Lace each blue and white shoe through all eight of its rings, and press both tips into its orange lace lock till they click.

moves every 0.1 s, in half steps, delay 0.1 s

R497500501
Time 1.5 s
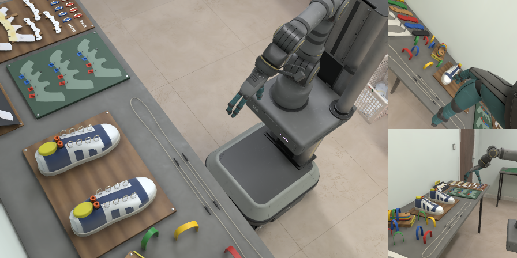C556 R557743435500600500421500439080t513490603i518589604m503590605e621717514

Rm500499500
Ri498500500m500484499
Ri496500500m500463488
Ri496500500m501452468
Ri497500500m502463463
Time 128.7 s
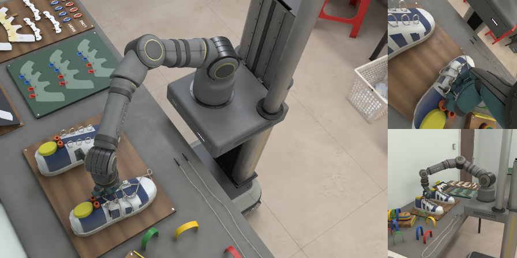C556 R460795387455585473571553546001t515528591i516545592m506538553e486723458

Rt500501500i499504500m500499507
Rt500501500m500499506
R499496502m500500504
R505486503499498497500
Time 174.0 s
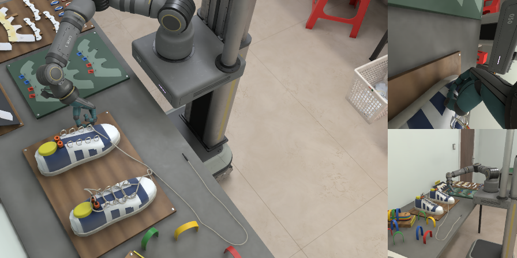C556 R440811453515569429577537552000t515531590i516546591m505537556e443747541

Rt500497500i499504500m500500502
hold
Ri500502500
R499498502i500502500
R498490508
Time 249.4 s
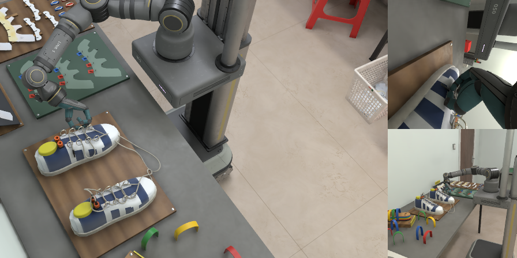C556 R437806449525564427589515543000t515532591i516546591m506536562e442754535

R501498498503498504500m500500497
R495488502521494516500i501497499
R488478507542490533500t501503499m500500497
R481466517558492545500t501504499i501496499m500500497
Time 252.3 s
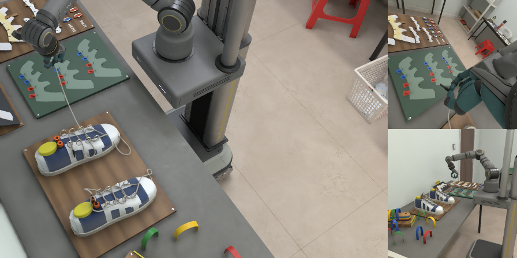C556 R414776486474595484547527584000t515532590i517545591m506538553e455712537

R554498437518418508500
R546504440523420508500
R542508443525422507500
R540512444525424507500e501500456
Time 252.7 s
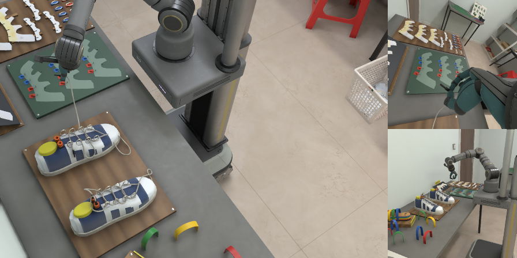C556 R424775475478596480498520598000t515532590i517545591m506538553e457709532

R537512445527426508500e501502456
R535514448527426508500e502502459
R532516451527424508500e504498462
R531516453527424508500e506498468
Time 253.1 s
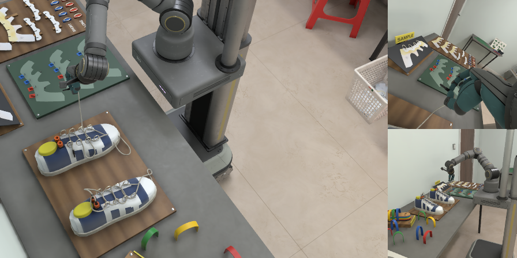C556 R431777466481597486459505591000t515532590i517545591m506538553e457708524

R526516455526424510500e507498470
R516514452527426513500e506500472
R505514447526426515500e504500473
R494514442526426515500t501505498i500493496m500500499e503502475
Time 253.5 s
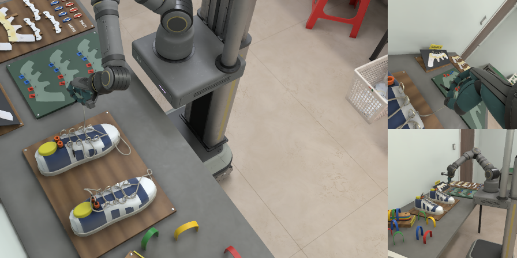C556 R436780457479598494420487558000t515532590i517545591m506538553e458708519

R488516441528426515500e501502478
R485516447528426515500e501502487
R487516452528424515500
R492516461527420517500
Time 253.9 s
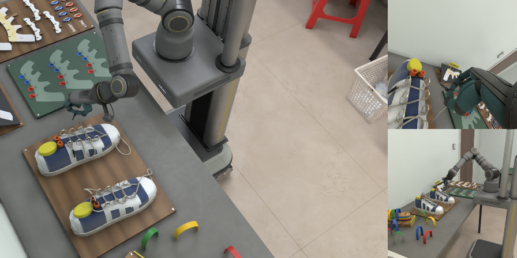C556 R435783448472596500405472515000t515532590i516545591m506538553e459709514

R497518470527416517500
R499520478525422516500e503488526
R501524485520434514500e498496523
R498534490512458508500e489512510
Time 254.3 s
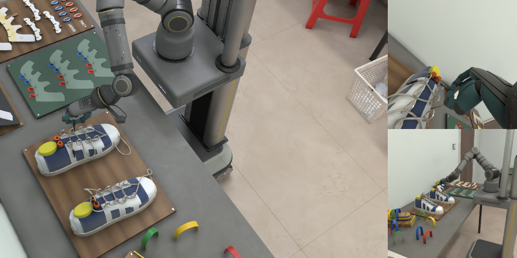C556 R434786441462592499414464465000t515532590i516545591m506538552e460707517

R495542496
R496534498
R498518499500500500500
hold
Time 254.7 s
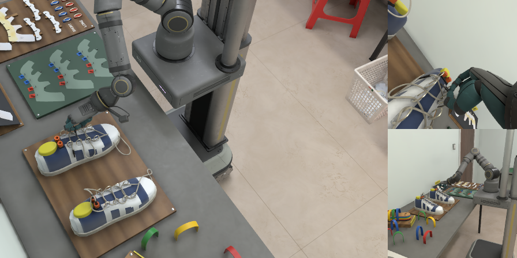C556 R433792440459591497423464447000t515532590i516545591m506538552e458709517

hold
R499500502
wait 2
R499510497494494495500
R499520493487488490500
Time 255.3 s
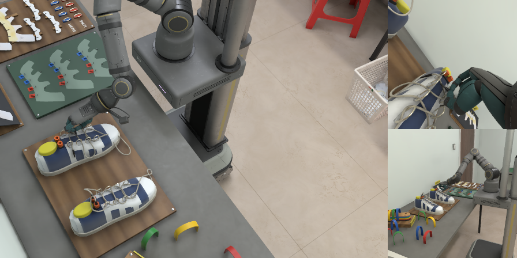C556 R433793440459591497423464448000t515532590i516545591m506538552e457710517

R503524488482484487500
R508518482482486487500
R509514480479490488500
R508512479479492488500
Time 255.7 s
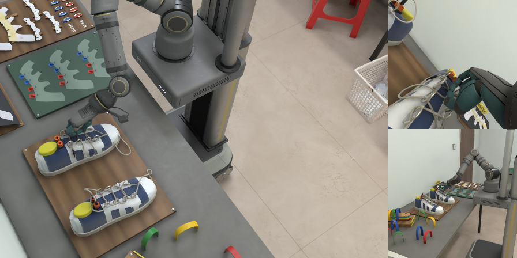C556 R434797438465593487425464445000t515532590i516545591m506538552e455712519

R505514485481492489500
R505510489485492491500t501504498i501495497e483522517
R503508495t500501499i500498499e487516514
Rt500499500i500501500
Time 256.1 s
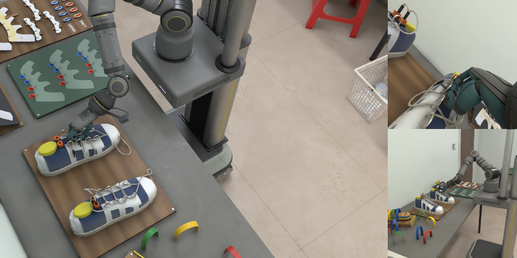C556 R436799434472593475425463445000t516532590i517545591m506538552e452715522

Rt500499500i500502500
Rt500498500i500503500
Rt500497500i500503500
Rt500497500i499504500
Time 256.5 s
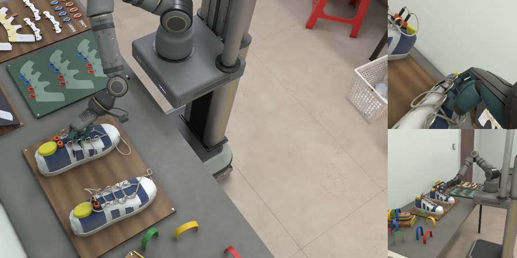C556 R436799434474593473425463445000t515531590i517546591m506538552e451717522

Rm500500501
Ri499503500m500499504
Rt499499500m500498506
R499496502m500499507
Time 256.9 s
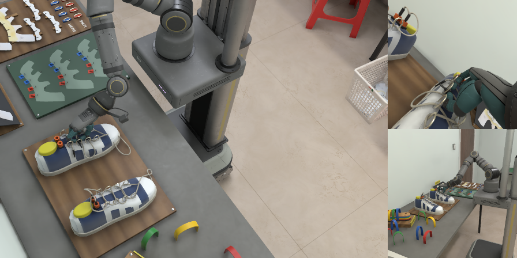C556 R436799434474593473425463445003t515528590i516550591m506537554e451717522

R504484506502502501500
R509470509509506504500m500501504
R514462504529518518500
R518464495552530535500e542476401
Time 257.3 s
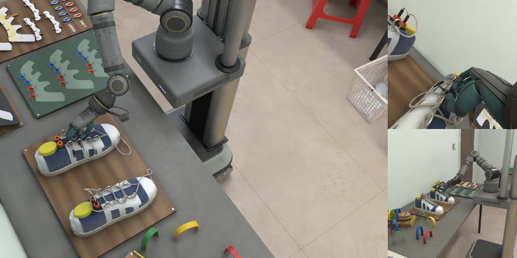C556 R436797435473593474425463446004t515527590i515551591m506536561e453714523

R523476480566536544500e542506363
R525492470569536546500e540538349
R521514465563532541500e539562355
R513528467555526534500e540574373
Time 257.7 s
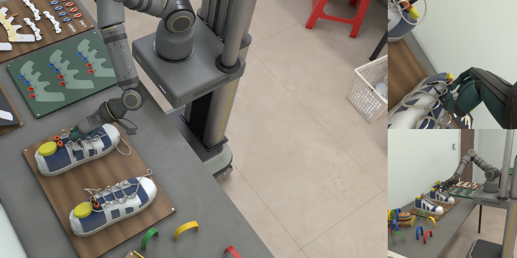C556 R439792433451587511423463448004t514527590i515551591m506537562e460713504

R507526477535516523500
R503514488
R501504498505502504500
hold
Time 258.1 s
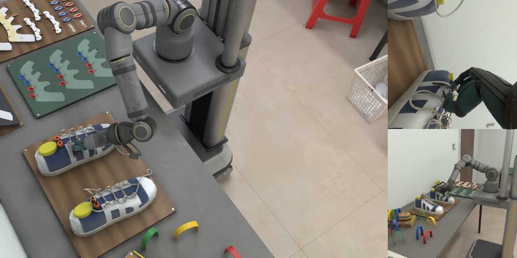C556 R441796429441572537423463448004t514527590i515551591m506537562e465723487

hold
hold
hold
hold
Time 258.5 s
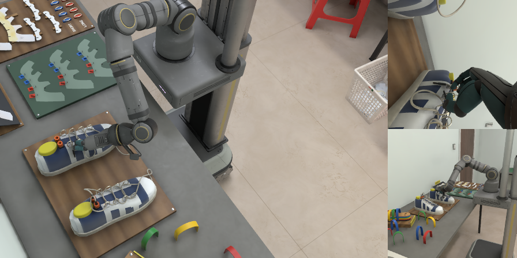C556 R441796430441571538423463448004t514527590i515551591m506537562e465724487

R492508503498504499500
R487518505496508498500
R486522507
R488518507
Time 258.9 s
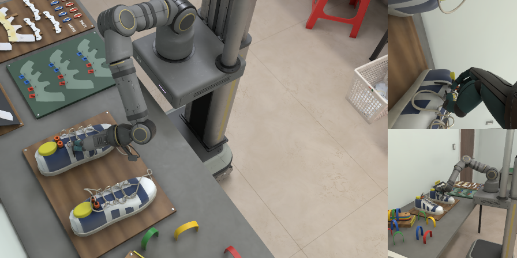C556 R439798430442572538421463450004t514527590i515551591m506537562e465724486

R493510506
R494504504
hold
Rt500503500i500498500
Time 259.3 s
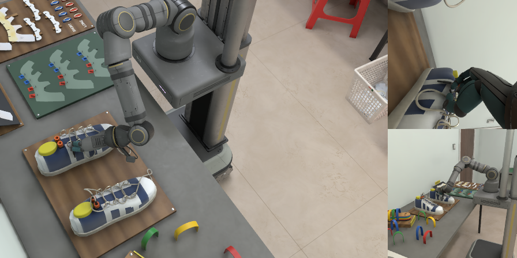C556 R438800431442572538421463451004t514527590i515551591m506537562e465726486

Rt500505500i500496500
hold
Rt500504500i500496500
Ri500496500
